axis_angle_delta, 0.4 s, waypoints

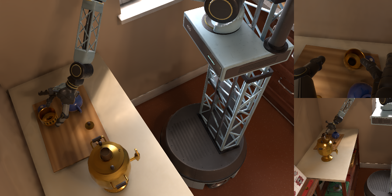R 857 -99 908, 70 14 -70, 21 -98 1, 108, tips 0 -67 176, 30 125 157, 0 65 178, -30 125 157. Camera 646 802 2077, -17 -56 -81, -94 34 -4

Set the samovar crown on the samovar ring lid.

position: 0.8 -4.1 -0.1; rotation: 0.02 -0.02 -1.00 2.7; gripper: 10.8; thumb: 0.0 0.0 -0.1; index: 0.0 0.0 -0.1; middle: 0.0 0.0 0.0; ring: 0.0 0.0 -0.1
